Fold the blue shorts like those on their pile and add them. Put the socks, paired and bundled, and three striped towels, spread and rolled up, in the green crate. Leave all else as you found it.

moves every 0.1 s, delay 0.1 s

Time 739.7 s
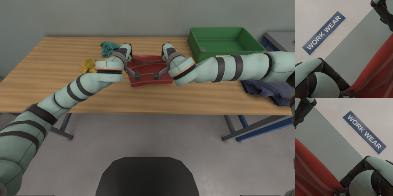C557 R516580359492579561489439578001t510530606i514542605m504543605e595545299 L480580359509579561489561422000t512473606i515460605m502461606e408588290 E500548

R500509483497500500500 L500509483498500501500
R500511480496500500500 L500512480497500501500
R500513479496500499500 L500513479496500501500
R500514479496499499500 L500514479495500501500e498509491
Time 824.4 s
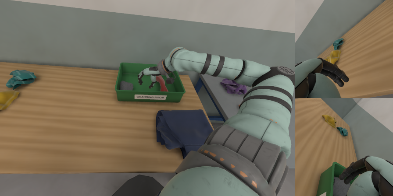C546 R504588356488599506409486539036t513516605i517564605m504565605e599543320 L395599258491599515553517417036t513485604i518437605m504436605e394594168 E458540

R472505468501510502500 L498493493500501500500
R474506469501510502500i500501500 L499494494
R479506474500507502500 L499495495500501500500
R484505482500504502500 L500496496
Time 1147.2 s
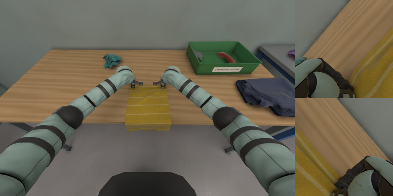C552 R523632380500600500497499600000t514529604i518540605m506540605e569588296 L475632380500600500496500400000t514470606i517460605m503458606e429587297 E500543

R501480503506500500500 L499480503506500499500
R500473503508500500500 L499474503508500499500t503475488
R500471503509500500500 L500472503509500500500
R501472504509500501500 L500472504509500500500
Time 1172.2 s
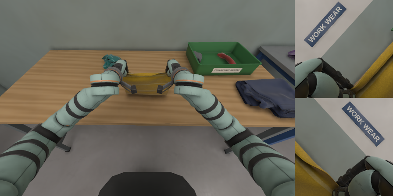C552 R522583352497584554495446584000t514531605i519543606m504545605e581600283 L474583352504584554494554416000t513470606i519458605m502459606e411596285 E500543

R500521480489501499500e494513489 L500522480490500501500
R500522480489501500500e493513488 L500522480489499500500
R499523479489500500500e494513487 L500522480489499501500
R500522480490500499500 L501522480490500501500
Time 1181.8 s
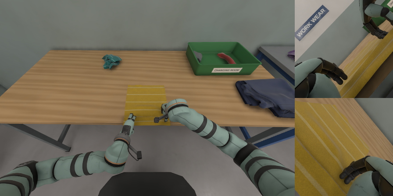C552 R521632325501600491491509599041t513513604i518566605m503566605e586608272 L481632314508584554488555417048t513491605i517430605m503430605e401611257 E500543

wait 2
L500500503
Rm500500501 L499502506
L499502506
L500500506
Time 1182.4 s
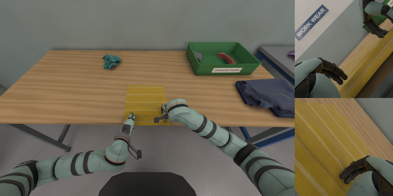C552 R521632325501600491491509599041t513513604i518566605m503566605e586608272 L480632315508584554488555417048t513491605i517430605m503430605e401610258 E500543

L500498507
Rm500501500 L500497506
L500495505
L501493504
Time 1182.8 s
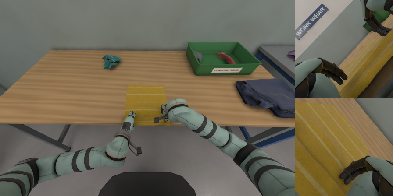C552 R521632325501600491491509599040t513513604i518566605m503565606e586608272 L480632318508584554488554417048t513491605i517430605m503430605e401610259 E500543

L501492502
L500492501e500497506
L500492501
L500492503
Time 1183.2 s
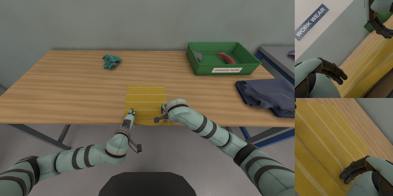C552 R521632325501600491491509599041t513513604i518566605m503566605e586608272 L480630320508584554488554417048t513491605i517430605m503430605e401609261 E500543

L500493504
L500495505
L500497503
hold
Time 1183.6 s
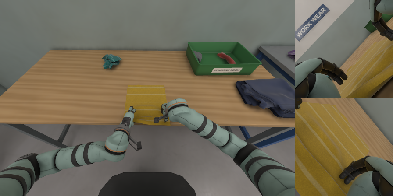C552 R521632325501600491491509599041t513513604i518566605m503566605e586608272 L480627322508584554488554417048t513491605i517430605m503430605e401608262 E500543

hold
hold
L500499498500500501500t500494500i500505500m500505500
L500500498
Rm500501500 L500500497i500505500m500505500
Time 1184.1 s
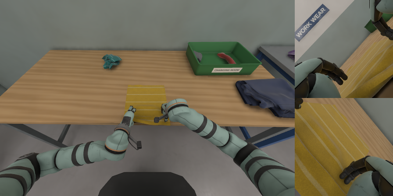C552 R521632325501600491491509599041t513513604i518566605m503566605e586608272 L480627322507584554488554417044t513489605i517432605m503432605e401608263 E500543

L500500497t500496500i500505500m500505500
L500501497t500496500i500505500m500505500
L500501497t500496500i500505500m500505500
L499500497t500495500i500505500m500505500
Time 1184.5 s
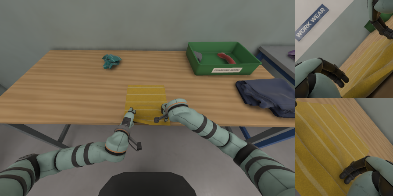C552 R521632325501600491491509599041t513513604i518566605m503566605e586608272 L480628321507584554488554417032t513484605i517439605m504439605e401609262 E500543

L499500497t500495500i500505500m500505500
L500500497t500495500i500505500m500505500
L500500497t500495500i500505500m500505500
L500500496t500495500i500505500m500505500
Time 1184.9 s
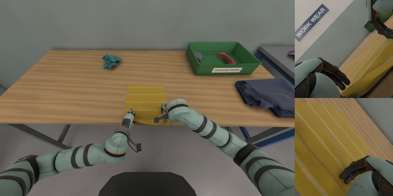C552 R521632325501600491491509599041t513513604i518566605m503566605e586608272 L480629320507584554488554417021t513478605i517444605m504444605e401609261 E500543

L500500496t500495500i500505500m500505500
L500500497t500495500i500505500m500505500
L500501497t500494500i500506500m500505500
L500501497t499494500i500506500m500505500
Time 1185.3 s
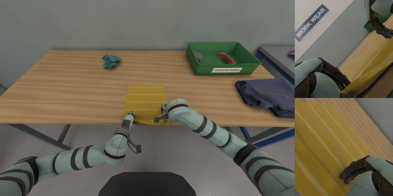C552 R521632325501600491491509599041t513513604i518566605m503566605e586608272 L480629319507584554488554417010t513473605i517450606m504450605e401609260 E500543

L500500497t499494500i500506500m500505500
Lt500494499i500507499m500505499
Lt500493500i500507499m500506500
Lt500493499i500507498m500506500
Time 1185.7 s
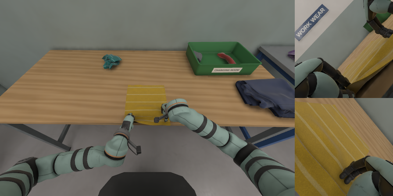C552 R521632325501600491491509599041t513513604i518566605m503566605e586608272 L480630318507584554488554417001t513468605i517455606m503455606e400609259 E500543

Lt500497499m500506499
Lt500490497m500504497
Lt501483495i499509496m500505496
Lt502477493i499512495m501507496
Rm500501501 Lt502477492i498513495
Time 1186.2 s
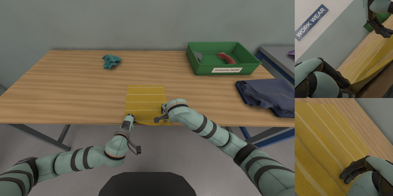C552 R521632325501600491491509599041t513513604i518566605m503566605e586608272 L480630318507584554488554417000t513469606i518457606m503456606e400609259 E500543

hold
hold
Lt501476492i495510496
R499498499t500496500i500504500m500505500
R497495500m500506500
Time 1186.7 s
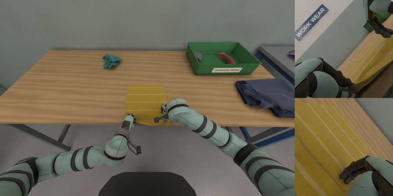C552 R521632325501600491491509599041t513513604i518566605m503566606e586608272 L480630318507584554488554417000t514469606i522459605m504455607e400609259 E500543

R495491500501500500500m500506500 Lt501476492i494512495m500511495
R492487501501499500500m500501499
R490485501501498500500
R489484500502498500500m500498500 Lt500475491
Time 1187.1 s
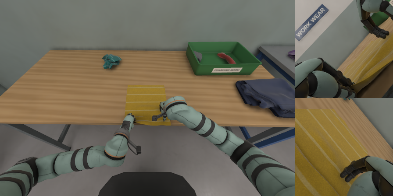C552 R518628326501600492490508599049t513509604i518569605m503571605e584608274 L480630318507584554488554417000t514467606i523459605m502457607e400609259 E500543

R491485499504498501500
R494488496507498501500
R498491492511498501500
R500494487514499502500
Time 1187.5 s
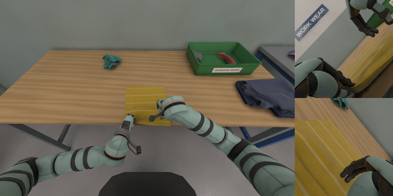C552 R515623325500600501487499599048t513509604i518569605m503570605e582607275 L480630318507584554488554417000t513466606i523459605m502458606e401609259 E500543

R501496483516500502500
R501498481516500502500
R500498482515500502500
R500500485515500502500
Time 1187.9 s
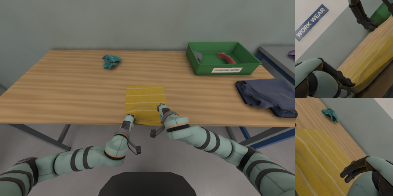C552 R515622319497597524487476596048t513509604i518569605m503569605e587610269 L480630318507584554488554417000t513466606i523459605m502458606e400609259 E500543

R501503488515500502500
R501509490514500502500
R500515492512500502500e512497493
R500517494509500501500
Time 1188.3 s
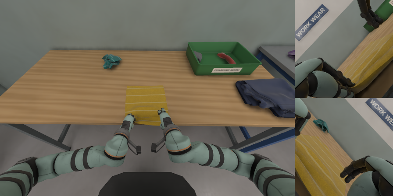C552 R515624315494589544488455589048t513509604i518569605m503569605e592611262 L480630318507584554488554417000t513466606i523459605m502458606e400609260 E500543

R500515497507500501500
R500512498506500501500
R501508498
R500503499501499500500
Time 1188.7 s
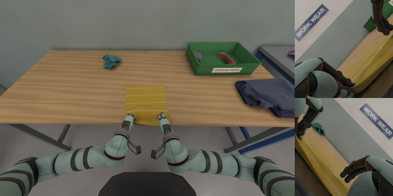C552 R515631314493584554489446583048t513509604i518569605m503569605e595610260 L480630318507584554488554417000t513466606i523459605m502458606e400609259 E500543

hold
hold
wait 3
R501498500
hold
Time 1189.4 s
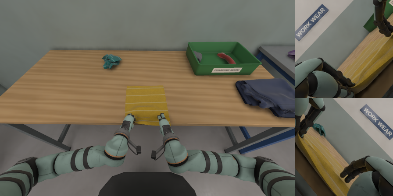C552 R515631314493584554488446583048t513509604i518569605m503569605e595610260 L480630318507584554488554417000t513466606i523459605m502458606e400609260 E500543

hold
R500501502
R500503505
R500502507
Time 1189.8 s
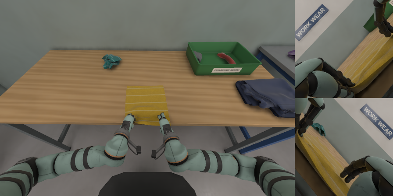C552 R515632315493584554488446583048t513509604i518569605m503569605e596610260 L480630318507584554488554417000t513466606i523459605m502458606e400609260 E500543

R500500507501501500500
R500497507
R500495506
R500493504e501496507
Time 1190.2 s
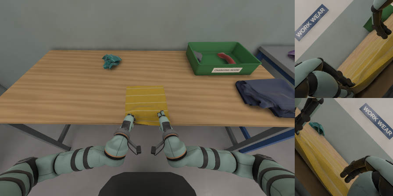C552 R515632318493584555489445583048t513509604i518569605m503569605e595609262 L480630318507584554488554417000t513466606i523459605m502458606e400609259 E500543

R500491502
R500490501
R500491502
R500493505
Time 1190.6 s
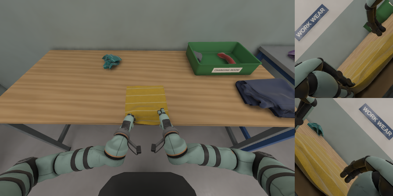C552 R515629320493584554489445583048t513509604i518569605m503569605e595608264 L480630318507584554488554417000t513466606i523459605m502458606e400609259 E500543

R500494506
hold
hold
hold
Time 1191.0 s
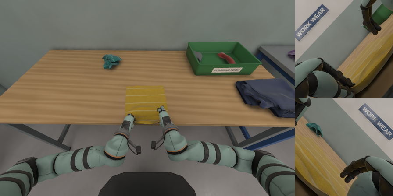C552 R515627322493584554489445583048t513509604i518569605m503569605e595608265 L480630318507584554488554417000t513466606i523459605m502458606e400609259 E500543

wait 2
R500499499t500505500i500495500m500495500
R500500498
R500501497t500505500i500495500m500495500
R501500497t500504500i500495500m500495500
R501500497t500504500i500496500m500495500
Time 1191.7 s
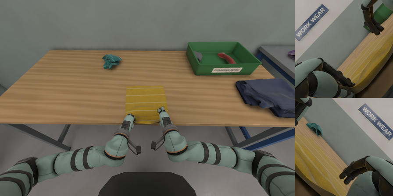C552 R515628322493584554489445583041t513512604i518565605m503565605e595608264 L480630318507584554488554417000t513466606i523459605m502458606e400609259 E500543

R500500497t500504500i500496500m500495500
R500501497499499500500t500504500i500496501m500494500
R501501496t500504500m500495500
Rt500504500i500496500m500494500
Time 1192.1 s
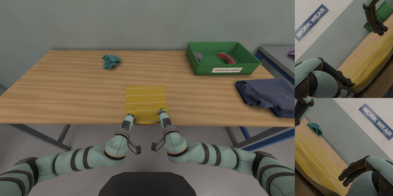C552 R516628321493584554489446583030t513517604i518560605m503559605e595608264 L480630318507584554488554417000t513466606i523459605m502458606e400609259 E500543

R500500497t500504500i500494500m500494500
R500500497t500504500i500493500m500494500
R500500497t500505500m500494500
R500500497t499505500i500493500m500494500
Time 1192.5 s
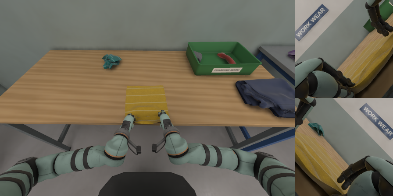C552 R516629319493584554488446583019t513521605i518554606m504552606e596608263 L480630318507584554488554417000t513466606i523459605m502458606e400609259 E500543

R500500497t499505500i500493500m500494500
R501500497t500505500i500493500m500494500
R501500497t500505500i500493499m500494499
Rt500505500i500493499m500494500
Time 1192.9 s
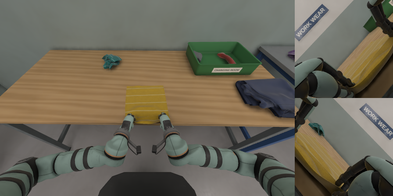C552 R516630318493584554488446583007t513527605i518547606m504545606e596608262 L480630318507584554488554417000t513466606i523459605m502458606e400609259 E500543

Rt500505500i500494499m500495500
Rt500507499i499495498
Rt500505499i499498499m500497498
Rt501512497i499494498m500494497
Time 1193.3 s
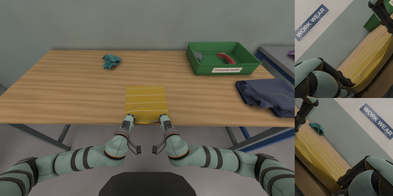C552 R516630318493584554488446583001t513528606i518542605m503541607e596609262 L480630318507584554488554417000t513466606i523459605m502458606e400609259 E500543

Rt502518494i499492497m501492496
Rt502522493i499490496m501492496
hold
hold
Rt501522492
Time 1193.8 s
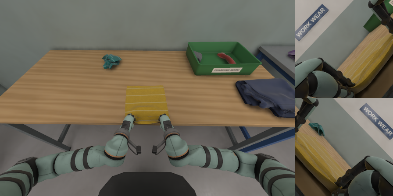C552 R516630318493584554488446583000t514527606i521539605m502541607e596609262 L480630318507584554488554417000t513466606i523459605m502458606e400609259 E500543

hold
Rt501523492
R500497495499500500500 L499497496499500500500
R500495491498500500500e500500499 L499495492498500500500
R500493487496500500500e500501498 L499494489496500501500
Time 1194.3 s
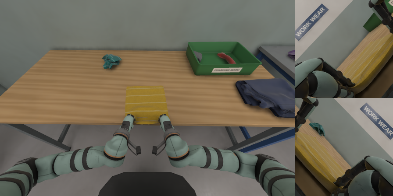C552 R516630317493585553488447584000t514527606i521539604m502540607e596609262 L480629317507585553488553416000t513466606i523459605m502458606e400610259 E500543

R500493484495500499500e498504495 L500494487495500501500
R500494483493500499500e496506493 L500494486493500501500e502502498
R499495484491500499500e494507493 L500495487491500501500
R499495487488500498500e491508494 L500494490488500502500
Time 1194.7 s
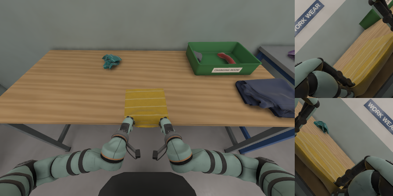C552 R516628311493588546488453588000t514527606i521539604m502540607e595610260 L479628312506588546487547413000t513466606i523459605m502458606e401611257 E500543

R500494490486500498500e488508497 L500494492486500502500
R500494494485501498500e485509499 L501493495485500502500
R500493499484501498500 L500493499484500503500
R500494506483500497500 L500494504483500503500
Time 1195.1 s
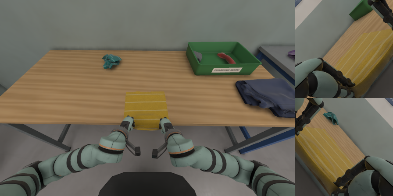C552 R516626306496597524487475596000t514527606i521539604m502540607e591614258 L479626308503597524486525404000t513466606i523459605m502458606e405613257 E500543

R500495511483500497500 L501495509483499502500
R499495514484500498500e476503513 L501495512483499502500
R499496515484500499500e477500515 L501496512483500502500e524501515
R500497514483500499500e476499515 L500497512484500501500
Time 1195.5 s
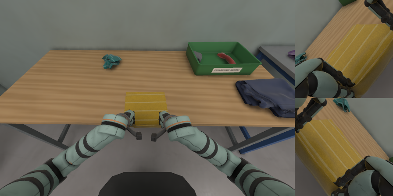C552 R516624311499600499487501599000t513527606i521538604m502540607e580617261 L479624312500600498486498401000t513466606i523459605m502458606e416617261 E500543

R500498513483500500500e478497516 L500498512484500500500
R499498513484500500500e487491521 L501498511483500500500
R499499511484500500500e498484527 L501498509484500501500e509489523
R500499509484500500500e507479530 L501500507484500501500e496481527
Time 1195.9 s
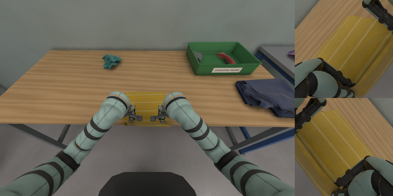C552 R516624316500596473487527595000t513527606i521538604m502540607e572615268 L480624316500596473486473405000t513466606i523459605m502458606e425615268 E500543

R501500507484500500500e510476529 L500501505484499500500e488477528
R500501505483500500500e510476526 L499501503483499500500e487476526
R500503504483501500500e507478522 L499503502483500500500e490477523
R500504505484501501500e504479520 L500504503483500499500e494479520
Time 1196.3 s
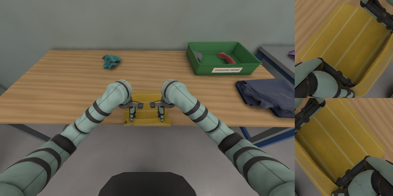C552 R516625318500586449487551585000t514528606i521538604m502540607e575605280 L480625318499586449487450415000t513466606i523459605m502458606e422606279 E500543

R500504506484500501500e501481518 L500504504483499499500e497480518
R501505507483500501500 L500505505484500499500e501482516
R501505507484500501500 L500505506485500499500
R500504506488500501500 L499504505488500499500
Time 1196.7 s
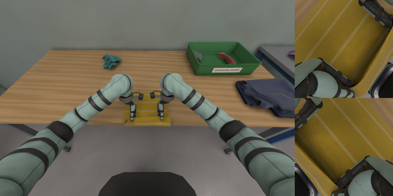C552 R516628321499570428487571569000t514528606i521538604m502540607e575597288 L480628320500570429487430430000t513466606i523459605m502458606e420597287 E500543

R500503504492500500500 L500503503492500500500
R500501501496500500500 L500501501496500500500
R500499499
hold
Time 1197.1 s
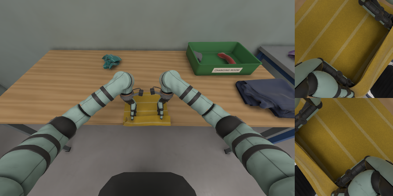C552 R516629322499561421486578561000t514528606i521538604m502540607e572594291 L480629321500562421486422439000t513466606i523459605m502458606e422594290 E500543

R500498498501500500500
R500498499 L500498499
R500499499501500500500t501522492 L500498499501500500500t502478492
R500497497508500500500t500514495i496499499m501500498 L500499499508500500500t501488496i495504498m501500498
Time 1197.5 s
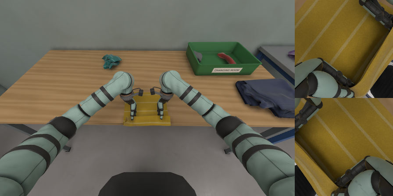C552 R516629322499562422486578562000t514528606i521538604m502540607e573595291 L480629321500562422486422438000t513466606i523459605m502458606e422594290 E500543

R500496496515500499500t499498498i497513502m500513500 L500499498515500500500t500507499i496490501m500486500
R500497497518500499500t499487499i498524502m501524500 L501497498518500501500t500519499i497478501m500479500e497515487
R500498499518499500500t500483499i499526500m501521499 L501497500518501501500t502523498i498476500m501482499
R499498500516499500500m501516499e499516486 L501497501516501500500i499480498m501486499
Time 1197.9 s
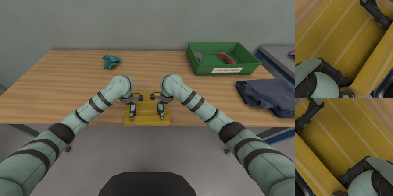C552 R516629322500578437487562577019t513523605i519552607m502556606e575598287 L480629321499578437486438423016t512475605i519448607m502444606e421598286 E500543

R499499501515500499500t500493500m501506499 L500497501515500500500t500509499i499491498
R499499501515500499500t500498500i500503500 L500498501514500500500m500497500
R500498501514500500500 L500498501514500501500
R500498501513500500500 L501498501513500501500t500499500
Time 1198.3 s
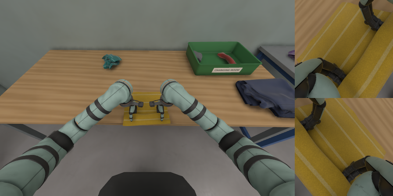C552 R516629324500590457487543590041t513512605i518566605m504565605e576604281 L480629323499590457486457411041t513488604i518434605m503434605e420604281 E500543

R500499501512499499500 L501499501512501500500
R499500501511499499500 L501500501511501500500
R499500501510500500500 L501499501510500500500
R500499501509500500500 L500499501509500500500
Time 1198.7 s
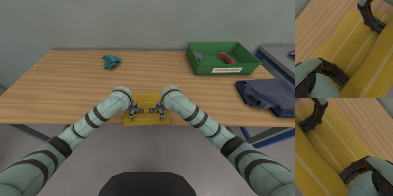C552 R515629325501597474486526596041t513513605i518566606m504565605e577607278 L480629325498596473486474405040t513487604i518434605m503435605e419607277 E500543

R500500501508500500500 L500500501509500500500
R499501501508500500500 L500502501508500500500
R499502501507500500500 L501502501506500500500
R500501500 L501501500504500500500
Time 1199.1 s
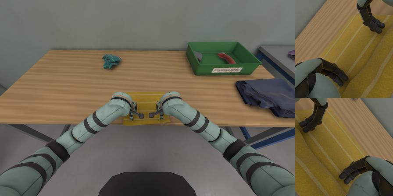C552 R515630327501599486486514598041t513513605i518566606m504565605e579609275 L480630326498599486486486402040t513487604i518434605m503435605e417608274 E500543

L500500499
R500499499501500500500
hold
Rt500501500
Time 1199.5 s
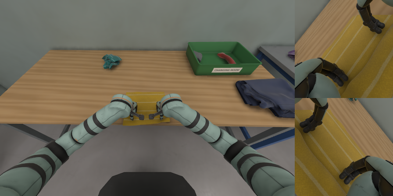C552 R515630327501599488486512598041t513513605i518566606m504565605e579609274 L480631326498599488486488402040t513487604i518434605m503435605e416609274 E500543

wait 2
R500501499
R500502499
R500502498
R500501496500500500500
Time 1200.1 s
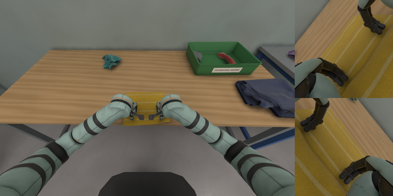C552 R515631327501599488486512598040t513513605i518566606m504565605e579609274 L480631326498599488486488402040t513487604i518434605m503435605e416609274 E500543

R500500494
R500499494
R500499494
R500499494
